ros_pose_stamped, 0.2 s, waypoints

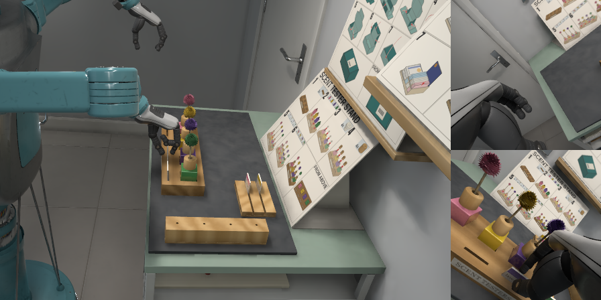R 490 -37 74, 16 -2 -99, 98 -11 17, 4, tips 15 33 124, 15 61 125, 7 43 74. L 423 372 212, -1 0 -100, -99 -17 1, 50, tips 15 -14 124, 24 -79 125, 6 -79 125. Base. Camera 438 -1062 715, 17 84 -52, 98 -12 13
right_pose: {position: {x: 0.4905, y: -0.0375, z: 0.0739}, orientation: {x: 0.743, y: 0.664, z: 0.053, w: 0.064}}
right_gripper: {position: 0.0037}
right_thumb: {thumb_x: 0.0149, thumb_y: 0.0331, thumb_z: 0.1243}
right_index: {index_x: 0.0155, index_y: 0.0606, index_z: 0.1253}
right_middle: {middle_x: 0.0065, middle_y: 0.0430, middle_z: 0.0737}
left_pose: {position: {x: 0.4235, y: 0.3718, z: 0.2125}, orientation: {x: 0.765, y: -0.644, z: -0.003, w: 0.002}}
left_gripper: {position: 0.0500}
left_thumb: {thumb_x: 0.0155, thumb_y: -0.0143, thumb_z: 0.1244}
left_index: {index_x: 0.0238, index_y: -0.0794, index_z: 0.1253}
left_middle: {middle_x: 0.0059, middle_y: -0.0790, middle_z: 0.1255}
base: {forward: 0.0000, left: 0.0000, turn_left: 0.000}

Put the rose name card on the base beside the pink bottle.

right_pose: {position: {x: 0.4862, y: -0.0379, z: 0.1042}, orientation: {x: 0.743, y: 0.664, z: 0.053, w: 0.064}}
right_gripper: {position: 0.0045}
right_thumb: {thumb_x: 0.0149, thumb_y: 0.0325, thumb_z: 0.1243}
right_index: {index_x: 0.0153, index_y: 0.0605, index_z: 0.1252}
right_middle: {middle_x: 0.0065, middle_y: 0.0431, middle_z: 0.0738}
left_pose: {position: {x: 0.4233, y: 0.3721, z: 0.2126}, orientation: {x: 0.765, y: -0.643, z: -0.003, w: 0.002}}
left_gripper: {position: 0.0498}
left_thumb: {thumb_x: 0.0156, thumb_y: -0.0141, thumb_z: 0.1243}
left_index: {index_x: 0.0239, index_y: -0.0796, index_z: 0.1253}
left_middle: {middle_x: 0.0058, middle_y: -0.0785, middle_z: 0.1254}
